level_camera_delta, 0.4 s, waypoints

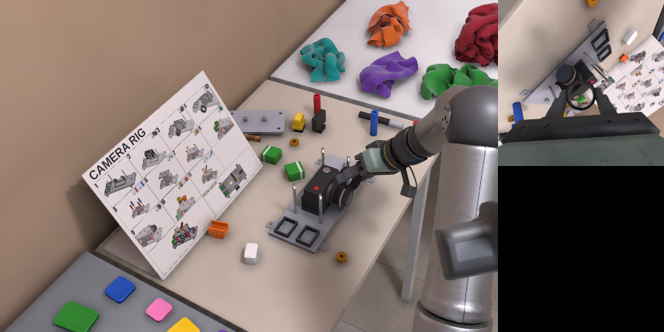R 140 938 953, -64 71 29, -75 -48 -46, 52. Base. Camera 1063, -7 68 73, 99 10 0

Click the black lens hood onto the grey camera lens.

R533552484554469488490
